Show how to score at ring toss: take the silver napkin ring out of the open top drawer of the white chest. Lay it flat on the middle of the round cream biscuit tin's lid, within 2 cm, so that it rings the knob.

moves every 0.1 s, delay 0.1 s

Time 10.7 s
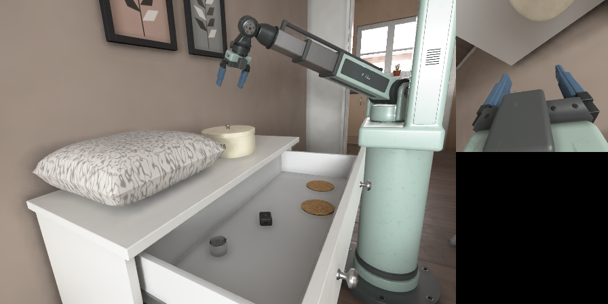C514 R502495506465587533416486447094e545454493

hold
R501504493499502501500
R503509482496506504500
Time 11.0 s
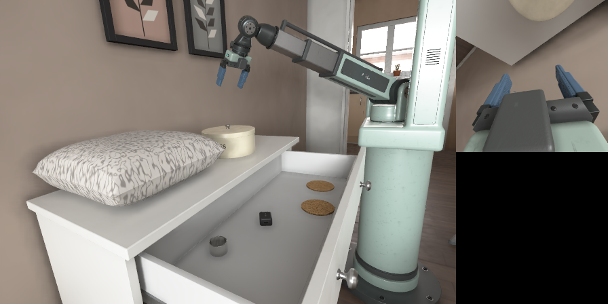C514 R502495506465587533416486447094e545454493

R505515470493511507500
R507519459491514508500
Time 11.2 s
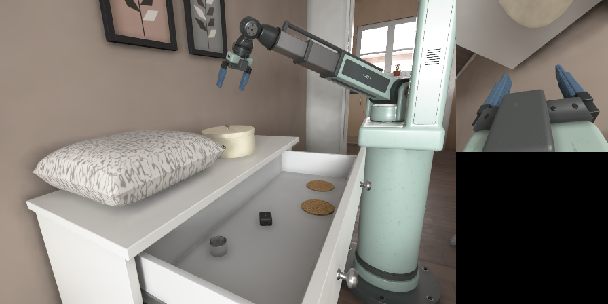C514 R503498501463587532414481453094e546455490

R509519453490516509500
R510518452489516509495
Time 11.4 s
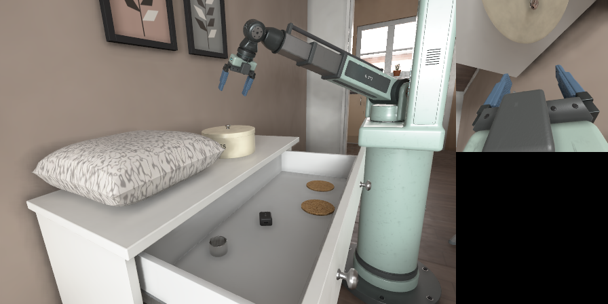C514 R505502491461587530411472465094e549459484

R511518451488516509500
R510518452488516508500
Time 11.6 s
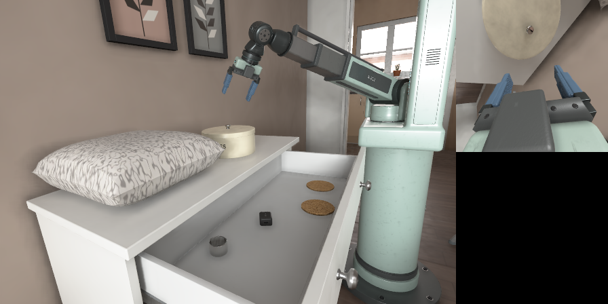C514 R508506480459587527409464479089e552463476

R510520451487517508500
R509522453487516508496
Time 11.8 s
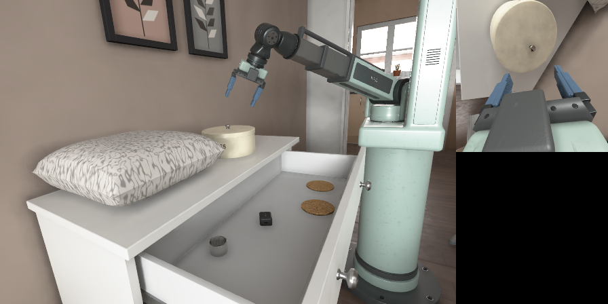C514 R511510469457587524410457494089e556467468

R509523454487516508500
R508525455487516507500
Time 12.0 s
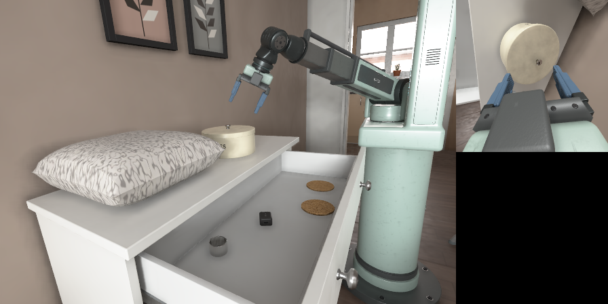C514 R512514462455587522412453506085e559471461

R507526455487516507500
R506527455487516506495
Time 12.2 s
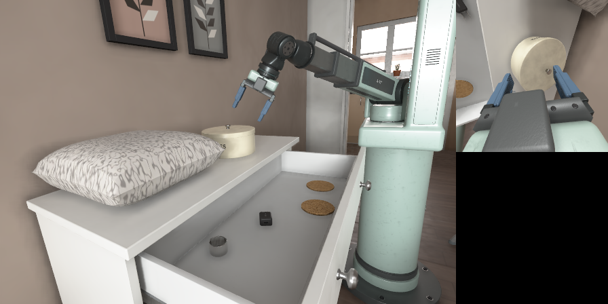C514 R515519452453586519416449522085e562476454

R504527456486516506500
R504529454486516506500
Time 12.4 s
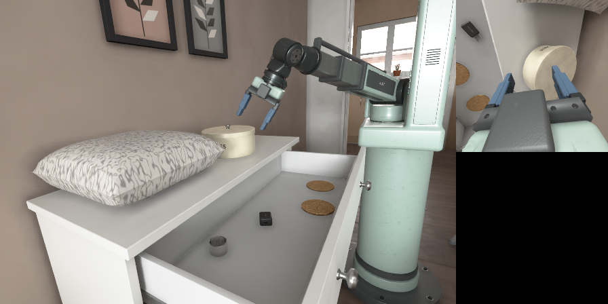C514 R516525442451586517422448536080e564481446

R503527456486516506500
R502527456486516506500
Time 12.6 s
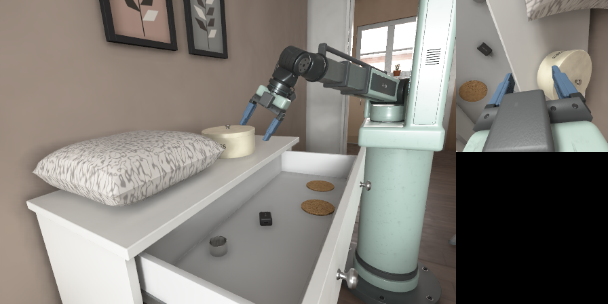C514 R518533429449585513432450555080e566487439

R501528455485515505500
R499526455485515505497
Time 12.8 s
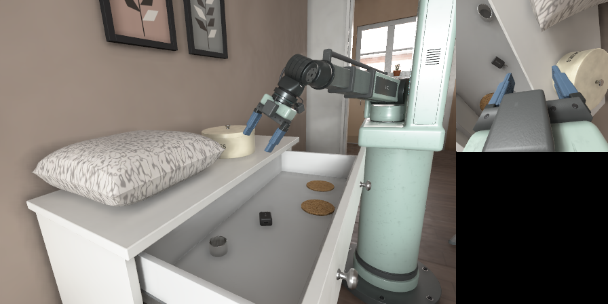C514 R518539419446584511442454568080e568493431

R497526455485515504497
R496527454485515504500
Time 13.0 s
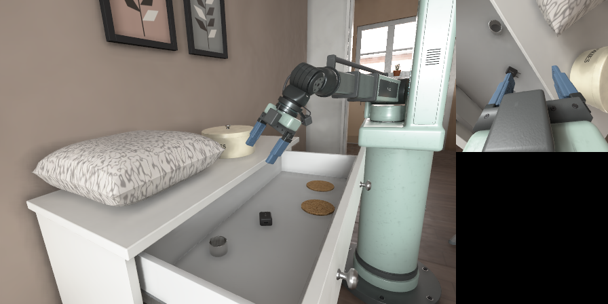C514 R518545409445583507452461579080e568498424

R492527457485515504500
R489528457485515504500
